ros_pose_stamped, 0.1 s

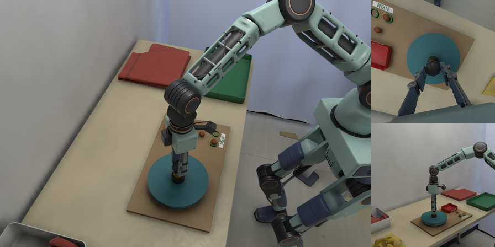R 599 76 139, 0 0 -100, -28 96 0, 40. Base. Camera 664 577 900, -10 -65 -75, -99 10 5
pose: {position: {x: 0.5986, y: 0.0762, z: 0.1387}, orientation: {x: 0.140, y: -0.990, z: 0.000, w: 0.000}}
gripper: {position: 0.0400}
base: {forward: 0.0000, left: 0.0000, turn_left: 0.000}

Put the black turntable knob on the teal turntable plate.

pose: {position: {x: 0.5986, y: 0.0762, z: 0.1368}, orientation: {x: 0.140, y: -0.990, z: 0.000, w: 0.000}}
gripper: {position: 0.0282}
base: {forward: -0.0001, left: -0.0001, turn_left: 0.000}
